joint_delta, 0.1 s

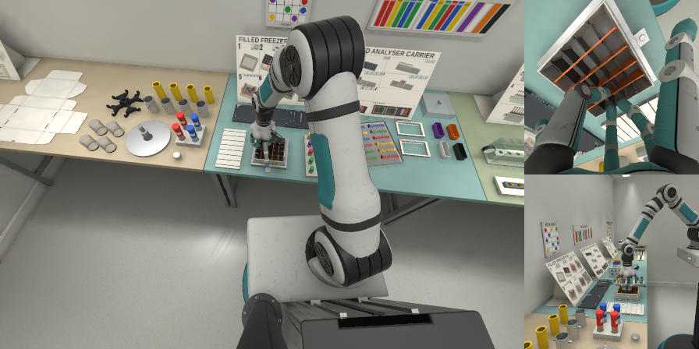R joints -17 41 106 2 32 -64, 556 157 69, 1 3 -100, 19 98 3, 18, tips 0 -17 147, 108 -35 133, 10 14 146, -10 14 147, -110 -36 131. Torso joints 779. Base. Camera 6 185 855, 45 -2 -89, -5 -100 0

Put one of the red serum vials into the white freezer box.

R523466524497511616509t500495500i503499497m502503500r498503500l498500498 B500500500
